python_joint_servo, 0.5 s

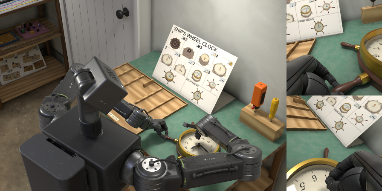R joints 87 43 -106 102 57 -40 62, 554 -99 863, -6 20 -98, 95 31 1, 0, tips 14 41 103, 20 45 105, 5 36 102, -9 37 47, -18 35 42. L joints 83 35 -116 111 21 -50 130, 512 38 817, 8 -46 -88, -99 -16 0, 2, tips 13 -29 104, 13 -50 105, 6 -38 52, -9 -36 47, -18 -35 43. Torso joints 687. Base. Camera -530 -652 2054, 61 48 -63, 61 -79 -1
right.servo_j([1.513, 0.759, -1.858, 1.781, 0.990, -0.690, 1.080])
right.gripper.move(0.000)
right.move_thumb(0.014, 0.041, 0.103)
right.move_index(0.020, 0.045, 0.105)
right.move_middle(0.005, 0.036, 0.102)
right.move_ring(-0.009, 0.037, 0.047)
right.move_little(-0.018, 0.035, 0.042)
left.servo_j([1.453, 0.607, -2.033, 1.931, 0.361, -0.879, 2.267])
left.gripper.move(0.002)
left.move_thumb(0.013, -0.029, 0.104)
left.move_index(0.013, -0.050, 0.105)
left.move_middle(0.006, -0.038, 0.052)
left.move_ring(-0.009, -0.036, 0.047)
left.move_little(-0.018, -0.035, 0.043)
torso.move(0.687)
base.move(0.000, 0.000, 0.000)

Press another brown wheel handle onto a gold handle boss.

right.servo_j([1.511, 0.751, -1.858, 1.775, 0.998, -0.691, 1.075])
right.move_thumb(0.014, 0.053, 0.098)
right.move_index(0.018, 0.038, 0.102)
right.move_middle(0.004, 0.035, 0.102)
left.servo_j([1.577, 0.519, -2.126, 1.750, 0.593, -0.702, 1.998])
left.gripper.move(0.000)
left.move_thumb(0.013, -0.028, 0.104)
left.move_index(0.013, -0.049, 0.105)
torso.move(0.685)
